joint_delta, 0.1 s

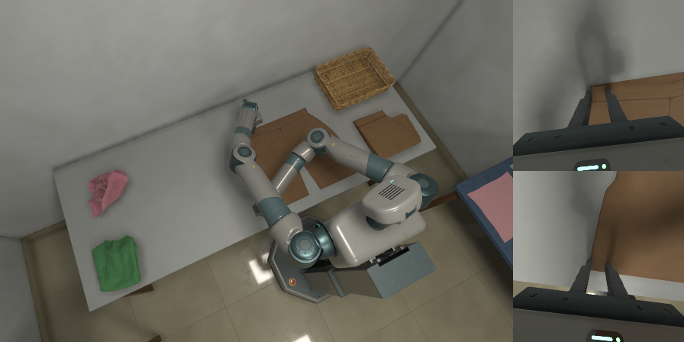R joints 73 -20 -111 93 72 -77 118, 325 239 15, 0 0 -100, -1 -100 0, 33. L joints 79 9 -109 45 97 -68 36, 764 119 16, 0 0 -100, -1 -100 0, 32. Torso joints 775. Base. Camera 83 447 1519, 29 -17 -94, -43 -90 3

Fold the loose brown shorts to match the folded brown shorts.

R498505500501502503495496 L496492501486501497494495 B500500500
